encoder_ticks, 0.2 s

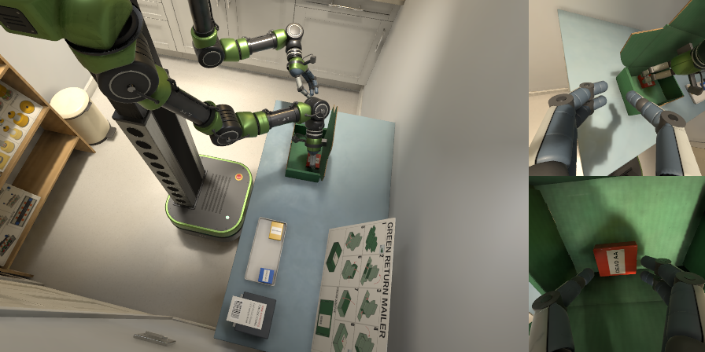R joints -34 23 61 -38 -98 -54, 547 1 947, 17 0 -99, -3 100 0, 65, tips 0 -42 145, 12 41 147, -12 41 147. L joints 33 -7 97 76 -107 38, 479 229 1049, 63 -49 -60, -35 -87 35, 26, tips 0 22 146, 12 -21 147, -12 -21 147. Torso joints 835. Base. Camera 476 -634 2105, -8 40 -91, 97 22 1
1657,2306,2737,1613,929,1429,65,0,-42,145,12,41,147,-12,41,147,2418,1967,3149,2908,835,2475,26,0,22,146,12,-21,147,-12,-21,147,835,0,0,2048

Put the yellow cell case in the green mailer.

1637,2248,2902,1579,867,1403,66,0,-42,145,12,42,147,-12,42,147,2418,1967,3149,2907,835,2475,26,0,22,146,12,-21,147,-12,-21,147,835,0,0,2048
